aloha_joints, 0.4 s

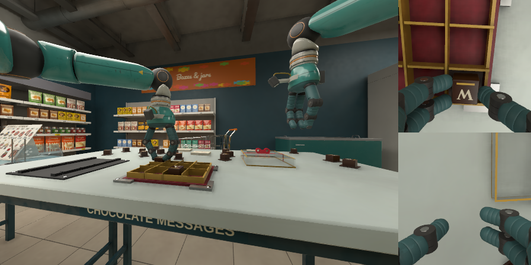R joints 132 48 -83 67 107 -97 41, 605 -105 136, 0 1 -100, 99 14 1, 32, tips 0 -25 145, 12 24 146, -12 24 146. L joints 110 81 -73 100 -79 90 143, 523 285 40, -2 -2 -100, -14 99 -1, 25, tips 0 22 145, 12 -20 146, -12 -20 147. Torso joints 365. Base. Head 20 0. Camera 177 31 110, 94 35 0, 35 -94 0
[1.925, 1.409, -1.280, 1.747, -1.375, 1.577, 2.495, 0.20, 0.000, 0.022, 0.145, 0.012, -0.020, 0.146, -0.012, -0.020, 0.147, 2.308, 0.842, -1.450, 1.177, 1.874, -1.687, 0.708, 0.25, 0.000, -0.025, 0.145, 0.012, 0.024, 0.146, -0.012, 0.024, 0.146, 0.365, 0.000, 0.000, 0.000, 0.354, -0.001]

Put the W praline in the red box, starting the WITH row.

[1.936, 1.411, -1.274, 1.743, -1.367, 1.593, 2.494, 0.24, 0.000, 0.025, 0.145, 0.012, -0.023, 0.146, -0.012, -0.023, 0.147, 2.308, 0.843, -1.450, 1.178, 1.874, -1.687, 0.708, 0.25, 0.000, -0.025, 0.145, 0.012, 0.023, 0.146, -0.012, 0.023, 0.146, 0.365, 0.000, 0.000, 0.000, 0.354, -0.001]
